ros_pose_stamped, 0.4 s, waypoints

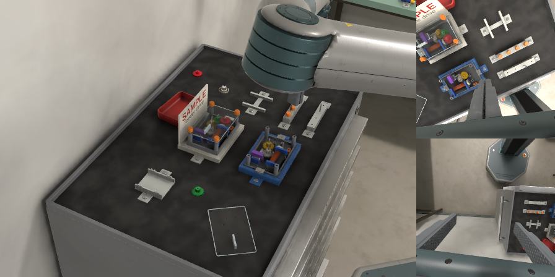R 471 -225 416, 0 0 -100, 0 100 0, 128. L 462 212 124, 0 -1 -100, -23 -97 1, 2. Base. Camera 121 1153 858, 38 -65 -66, -85 -53 3
right_pose: {position: {x: 0.4709, y: -0.2248, z: 0.4161}, orientation: {x: 0.000, y: -1.000, z: -0.001, w: 0.001}}
right_gripper: {position: 0.1280}
left_pose: {position: {x: 0.4621, y: 0.2120, z: 0.1245}, orientation: {x: 0.993, y: -0.116, z: 0.001, w: 0.003}}
left_gripper: {position: 0.0016}
base: {forward: 0.0000, left: 0.0000, turn_left: 0.000}

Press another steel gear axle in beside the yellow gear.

right_pose: {position: {x: 0.4710, y: -0.2241, z: 0.4162}, orientation: {x: 0.000, y: -1.000, z: 0.000, w: 0.000}}
left_pose: {position: {x: 0.4680, y: 0.2585, z: 0.0837}, orientation: {x: 0.991, y: 0.130, z: 0.003, w: 0.001}}
left_gripper: {position: 0.0000}
